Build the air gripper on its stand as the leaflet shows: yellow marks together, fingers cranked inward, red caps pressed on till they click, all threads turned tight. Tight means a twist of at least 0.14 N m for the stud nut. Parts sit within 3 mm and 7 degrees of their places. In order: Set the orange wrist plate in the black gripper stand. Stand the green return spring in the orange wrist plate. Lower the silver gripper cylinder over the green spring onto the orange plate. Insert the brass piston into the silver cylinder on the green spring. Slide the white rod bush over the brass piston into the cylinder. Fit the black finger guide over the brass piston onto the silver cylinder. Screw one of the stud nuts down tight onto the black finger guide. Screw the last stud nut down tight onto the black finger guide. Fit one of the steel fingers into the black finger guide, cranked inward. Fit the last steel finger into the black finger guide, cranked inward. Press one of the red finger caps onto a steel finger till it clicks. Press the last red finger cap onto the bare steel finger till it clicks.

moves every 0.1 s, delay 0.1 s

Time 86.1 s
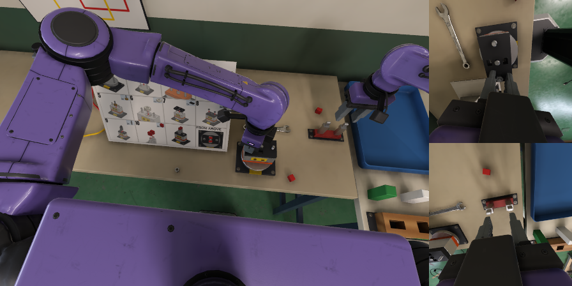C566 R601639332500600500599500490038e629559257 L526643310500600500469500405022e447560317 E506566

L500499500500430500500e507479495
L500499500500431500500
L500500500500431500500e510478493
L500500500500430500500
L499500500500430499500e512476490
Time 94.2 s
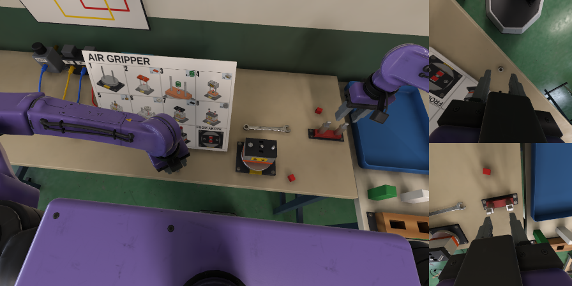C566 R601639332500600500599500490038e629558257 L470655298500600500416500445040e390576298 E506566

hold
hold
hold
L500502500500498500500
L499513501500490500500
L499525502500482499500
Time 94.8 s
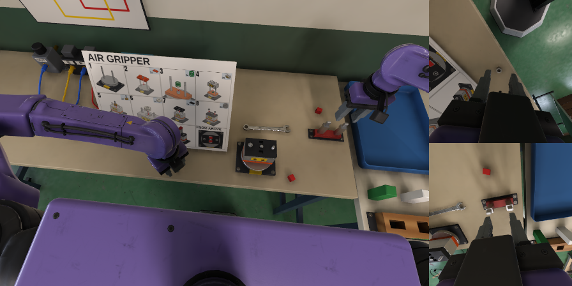C566 R601639332500600500599500490038e629558257 L469657298499600500425499434040e389576298 E506566

L499530502500482499500
L500526501500487500460e503515500
L500516500
hold
L500502500
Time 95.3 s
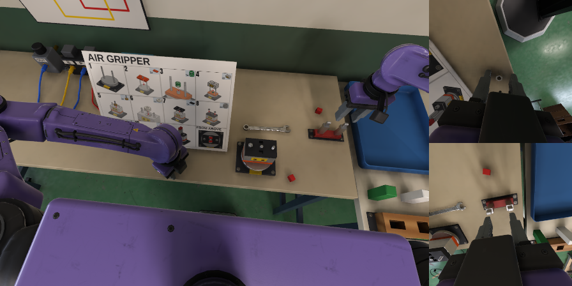C566 R601639332500600500599500490038e629558257 L469667299500600499440499420040e391582298 E506566

hold
hold
hold
hold
L502486500501485500500
L505472501501470500500
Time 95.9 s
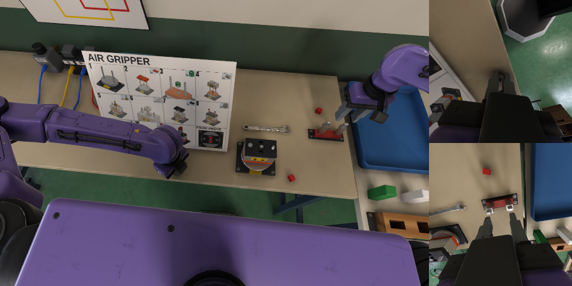C566 R601639332500600500599500490038e629558257 L469668299500600499440499420012e391582298 E506566

L514461502500453500500e504484508
L524460503500443500500e516483517
L538462505500437500500e533482528
L549465507500434500500e546479534
L559470509499434500500e559477536
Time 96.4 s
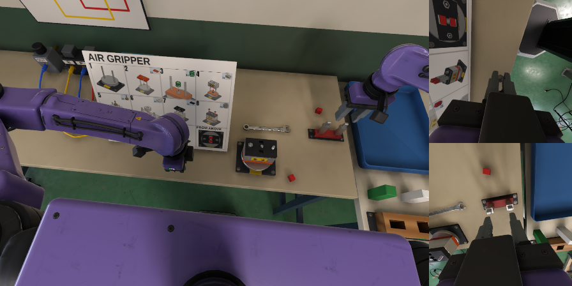C566 R601639332500600500599500490038e629558257 L476654300500600500502500400012e396576303 E506566

L565474509499434499500e565477532
Re500500500 L568477509500434499500e568477526
L567478508500433499500e569476518
L566479508500433499500e568474511
L566480509500434499500e565475505
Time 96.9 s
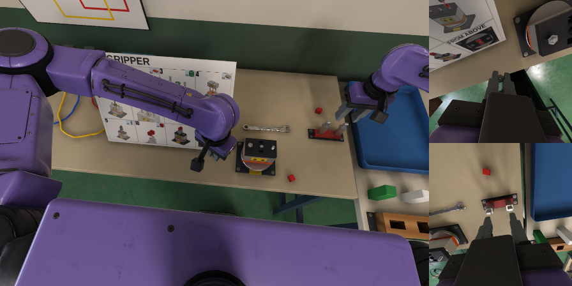C566 R601639332500600500599500490038e629558257 L503642304499600500584501446012e423565316 E506566

L569480510501436499500e566476499
L572481510501438499500e567479493
L567486509501438499500e564481488
L557493508501438499500e557478483
L538502506501444499500e545472480
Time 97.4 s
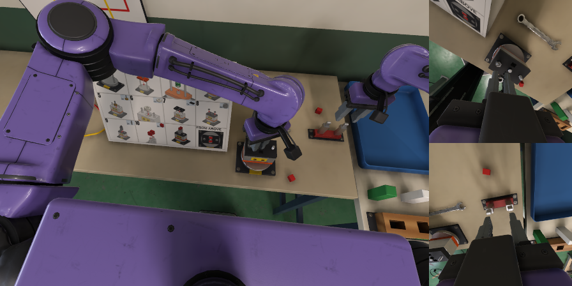C566 R601639332500600500599500490038e629558257 L532634307499600500592501538012e453555315 E506566

L521508504501455499500e534471480
L508508503501472498500e518480487
L502505503500486499500e507489493
hold
hold
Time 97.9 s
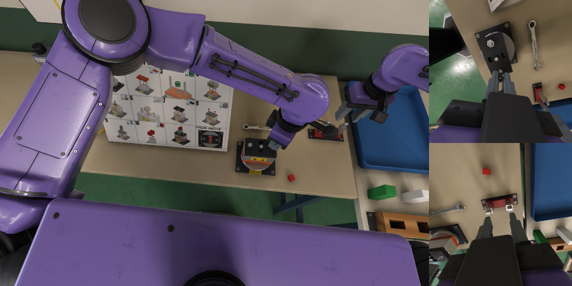C566 R601639332500600500599500490038e629558257 L543636309500600500555500583012e467546309 E506566

hold
hold
L500501500
L500503500
L500506500
L500507500500499499500
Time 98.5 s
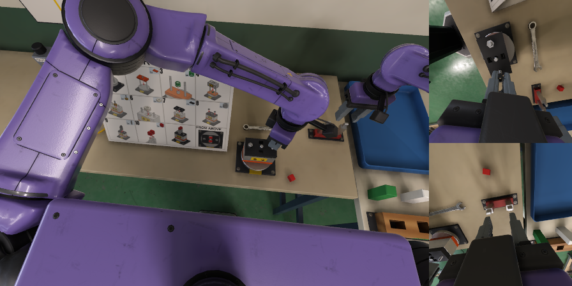C566 R601639332500600500599500490038e629558257 L543636309500600500554500584012e467546308 E506566

L500507500
L499506500
L499506500
L500506500
L500507500
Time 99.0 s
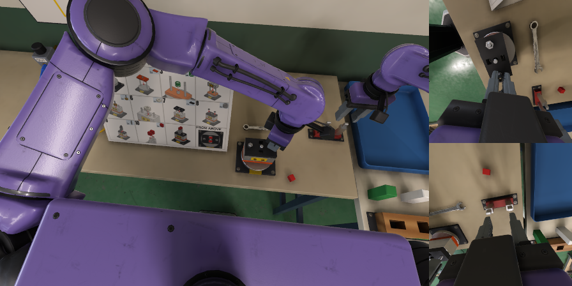C566 R601639332500600500599500490038e629558257 L543639309501600500553500585012e467547308 E506566

L500506500
hold
hold
hold
L500500500500524500500e497508504
